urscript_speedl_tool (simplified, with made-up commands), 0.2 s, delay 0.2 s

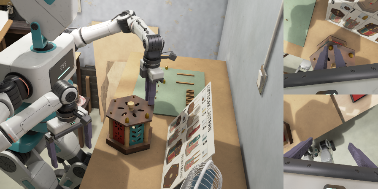R -211 800 795, 0 100 0, -71 0 -70, 128. L 64 762 1080, 1 100 0, 38 -1 -92, 21. Base. Camera 948, 2 56 83, 100 -4 0

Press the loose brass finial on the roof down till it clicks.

right: speedl(in_tool([0.000, 0.000, 0.000, 0.00, 0.00, 0.00]), a=5)
right: rq_move(0)
left: speedl(in_tool([0.001, -0.001, -0.012, 0.00, 0.00, 0.00]), a=5)
left: rq_move(255)
set_base([0.000, 0.000, 0.00])
